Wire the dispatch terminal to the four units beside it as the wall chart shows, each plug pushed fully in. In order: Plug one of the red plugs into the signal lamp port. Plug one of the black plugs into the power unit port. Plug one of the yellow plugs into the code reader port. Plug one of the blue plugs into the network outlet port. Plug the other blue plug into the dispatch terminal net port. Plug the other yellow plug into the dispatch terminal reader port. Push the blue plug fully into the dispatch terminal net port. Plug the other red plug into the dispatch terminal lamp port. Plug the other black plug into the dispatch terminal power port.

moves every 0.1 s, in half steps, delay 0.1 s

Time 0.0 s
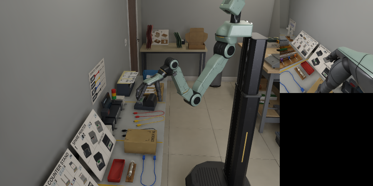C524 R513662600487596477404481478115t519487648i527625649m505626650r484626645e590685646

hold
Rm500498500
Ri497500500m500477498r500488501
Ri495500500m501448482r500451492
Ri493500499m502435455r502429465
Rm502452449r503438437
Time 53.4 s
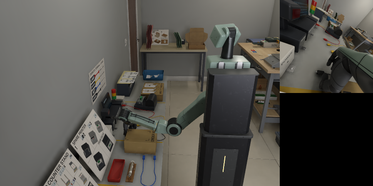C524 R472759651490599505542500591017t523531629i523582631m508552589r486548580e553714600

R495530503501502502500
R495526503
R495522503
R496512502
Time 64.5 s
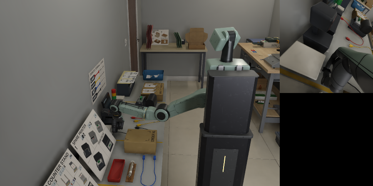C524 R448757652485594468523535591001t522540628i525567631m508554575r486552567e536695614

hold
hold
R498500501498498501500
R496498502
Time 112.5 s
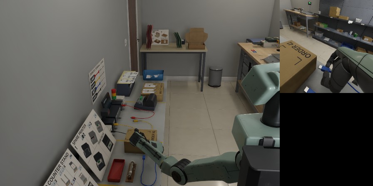C524 R519749580493591542599501514003t522539628i526569631m508554576r486552567e550709483

R496424472510486501500t503519491i502481488
R494416469513484502500t504521489i505480487
R492406465516482505500
R492398464519480506500i504480487
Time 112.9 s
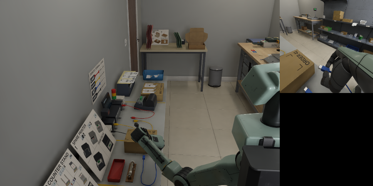C524 R518731573486586548597501525003t523539628i524569631m508554576r486552567e552716476

R486390462520480507500t503521489
R486384462521480509500
R483382461521480509500
R483384461523478508500
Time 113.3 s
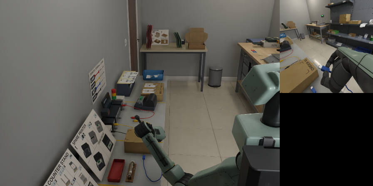C524 R515706565473577558592502540003t523539628i525569631m508554576r486552567e551718471

R483384461524478510500
R483382464522480511500
R477382467517480511500
R474384469516478512500
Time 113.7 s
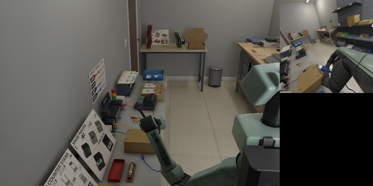C524 R510679557458565564584501555003t523539628i525569631m508554576r486552567e546715471

R473384471513478511500
R470384471513478511500
R469384472514478513500t503518492i503483489m500500499
R470384473514478513500t503516492i503484490
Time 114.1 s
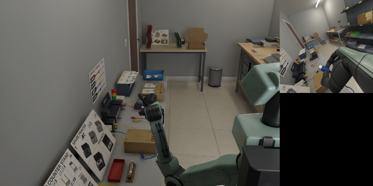C524 R503653550442554561573502568003t523539628i525569631m508554576r486552567e538705475

R471384472513476511500t503514493i503485491
R470386473511476512500t503516492i503483489
R469384476509478513500t503518491i503482488
R468384479508478511500t503520490i502480487
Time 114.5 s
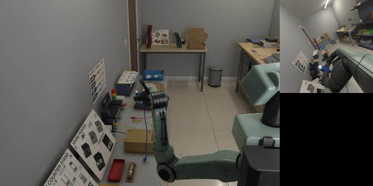C524 R495627544428543554561501579003t523539628i526569631m508554575r486552567e529689480

R464384481508478511500
R465384482507478512500
R465382482506478511500
R466388484506480511500
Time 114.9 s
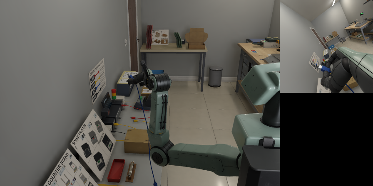C524 R487601540417534544547501588003t523539629i524569631m508554575r486552567e523669486

R469398485506482511500
R474414487505484509500
R482438492502488508500
R489460497501492506500
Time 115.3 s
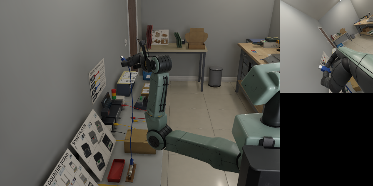C524 R480580536410528534535500594003t523539629i524569631m508554575r486552567e521653488

R496482500502496504500
Rt504518491i504483488
Rt503513494i503486491m500500499r500500499
Rt503509496i502490494
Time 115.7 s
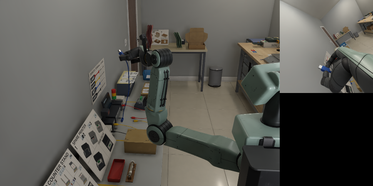C524 R479576536409526532533500594003t523539629i524569631m508554575r486552567e521652489

Rt502509496
hold
hold
hold
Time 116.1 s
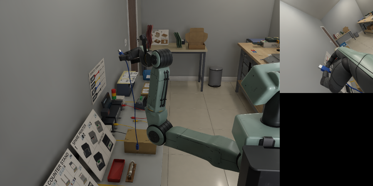C524 R479576536409525532533500594003t524539629i524569631m508554574r486552566e521652489

hold
hold
Rm500500501r500500501
hold
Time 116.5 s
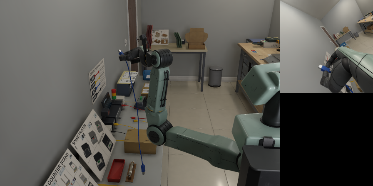C524 R479576536409525532533500594003t524539628i524569631m508554574r486552566e521652489

hold
hold
hold
hold
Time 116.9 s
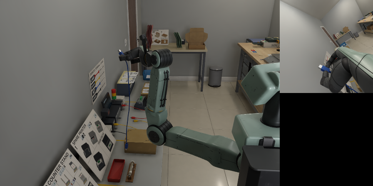C524 R479576536409525532533500594004t524539628i524569631m508554575r486552567e521652489

hold
hold
hold
hold
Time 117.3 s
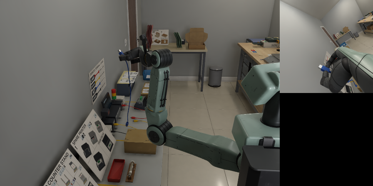C524 R479576536409525532533500594004t524539628i524569631m508554575r486552567e521652489

hold
hold
hold
hold
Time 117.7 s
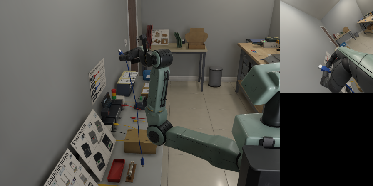C524 R479576536409525532533500594004t524539629i524569631m508554575r486552567e521652489

hold
hold
hold
hold
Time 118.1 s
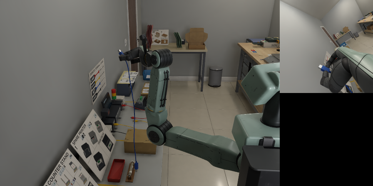C524 R479576536409526532533500594004t524539629i524569631m508554575r486552567e521652489

hold
hold
hold
hold
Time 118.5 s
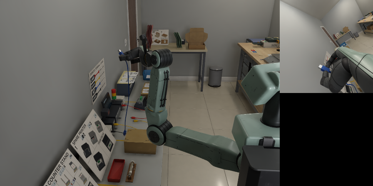C524 R479576536409525532533500594004t524539629i524569631m508554575r486552567e521652489

hold
hold
hold
hold
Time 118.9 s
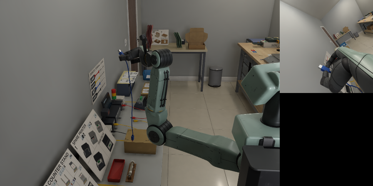C524 R479576536409525532533500594004t524539629i524569631m508554575r486552567e521652489

Rt500509496
hold
hold
hold
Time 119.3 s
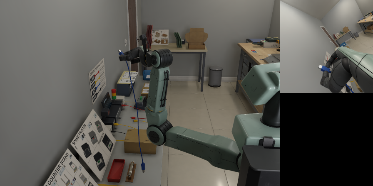C524 R479576536409525532533500594004t523539628i524569631m508554575r486552567e521652489

hold
hold
hold
hold
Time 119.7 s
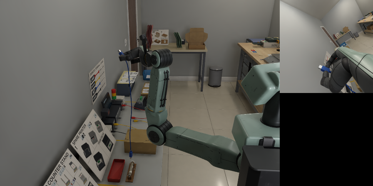C524 R479576536409525532533500594004t523539628i524569631m508554575r486552567e521652489

hold
hold
hold
hold
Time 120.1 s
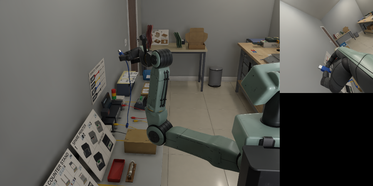C524 R479576536409525532533500594004t523539628i524569631m508554575r486552567e521652489

hold
hold
hold
hold
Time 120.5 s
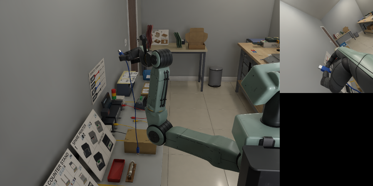C524 R479576536409525532533500594004t523539628i524569631m508554575r486552567e521652489

hold
hold
hold
hold
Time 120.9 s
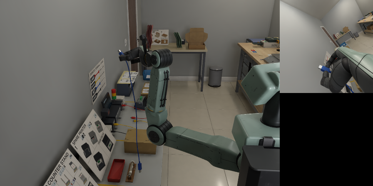C524 R479576536409525532533500594004t523539628i524569631m508554575r486552567e521652489

hold
hold
hold
hold
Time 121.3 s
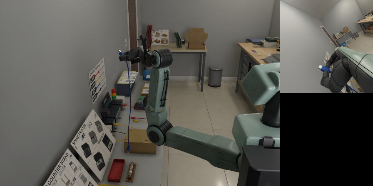C524 R479576536409525532533500594004t523539628i524569631m508554575r486552567e521652489

hold
hold
hold
hold
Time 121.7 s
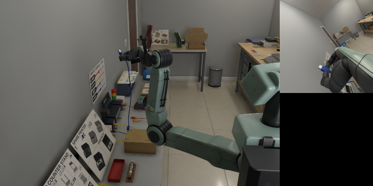C524 R479576536409525532533500594004t523539628i524569631m508554575r486552567e521652489

hold
hold
hold
hold
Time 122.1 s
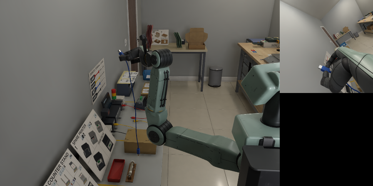C524 R479576536409525532533500594004t523539628i524569631m508554575r486552567e521652489

hold
hold
hold
hold
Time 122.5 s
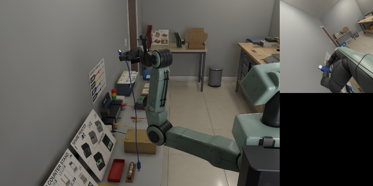C524 R479576536409525532533500594004t523539628i524569631m508554575r486552567e521652489

hold
hold
hold
hold
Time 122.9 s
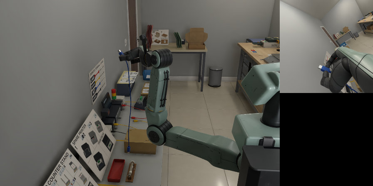C524 R479576536409525532533500594004t523539628i524569631m508554575r486552567e521652489

hold
hold
hold
hold
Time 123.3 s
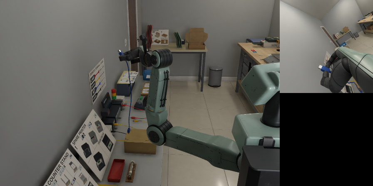C524 R479576536409525532533500594004t523539628i524569631m508554575r486552567e521652489

hold
hold
hold
hold
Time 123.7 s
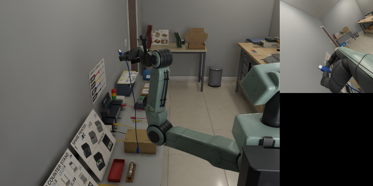C524 R479576536409525532533500594004t523539628i524569631m508554575r486552567e521652489

hold
hold
hold
hold
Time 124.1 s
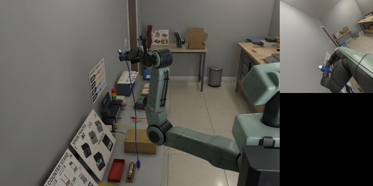C524 R479576536409525532533500594004t523539628i524569631m508554575r486552567e521652489

hold
hold
hold
hold
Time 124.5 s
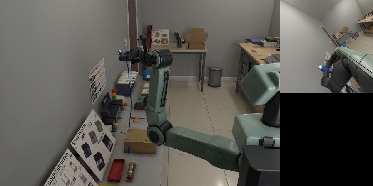C524 R479576536409525532533500594004t523539628i524569631m508554575r486552567e521652489

hold
hold
hold
hold
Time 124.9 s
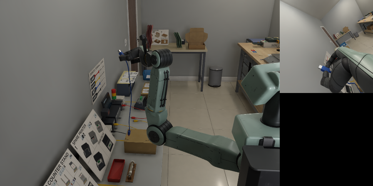C524 R479576536409525532533500594004t523539628i524569631m508554575r486552567e521652489

hold
hold
hold
hold
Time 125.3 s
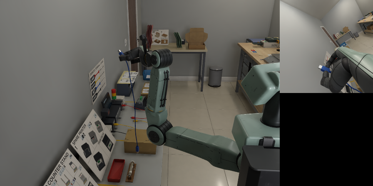C524 R479576536409525532533500594004t523539628i524569631m508554575r486552567e521652489

hold
hold
hold
hold
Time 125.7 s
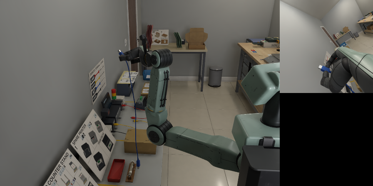C524 R479576536409525532533500594004t523539628i524569631m508554575r486552567e521652489

B501500500
B504500500
R500500500t501509497i502490493 B509500500
B513500500
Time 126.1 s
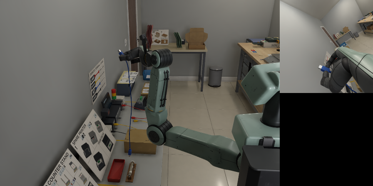C524 R479576536409525532533500594004t523539628i524569631m508554575r486552567e522652491

B516500500
B520500499
B525500499
B528500500
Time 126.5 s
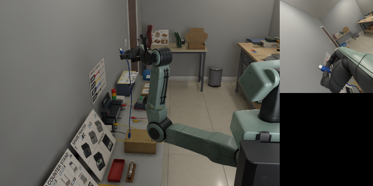C524 R480576544409525532533500594004t523538628i524568630m508554575r486552567e523652499

B532500500
B536500499
B539500499
B541500499
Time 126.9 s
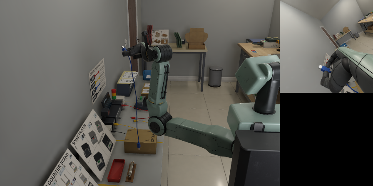C524 R482576559409526532533500594004t523538628i525568630m508554575r486552567e524652515

B545500499
B548500499
B551500499
B553500499
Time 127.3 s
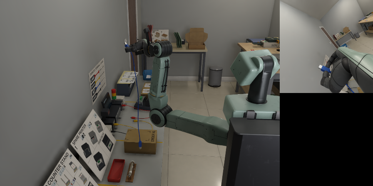C524 R484576580409525532533500594004t523538628i525568630m508554575r486552567e527652536

B556500499
B558500499
B560500499
B561500499
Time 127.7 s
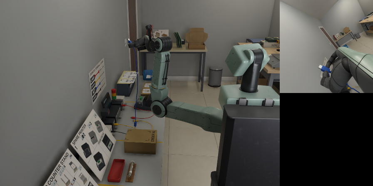C524 R488576605409525532534500594004t523538628i525568630m508554575r486552567e530652561

B563500499
B564500499
B565500498
B566500498
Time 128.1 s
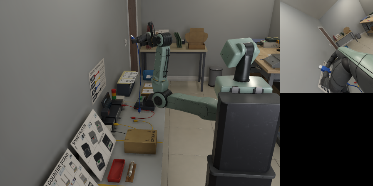C524 R491576633409526533534500594004t523538628i524568630m508554575r486552567e534652590

B567500499
B567500499
B567500499
B567500499
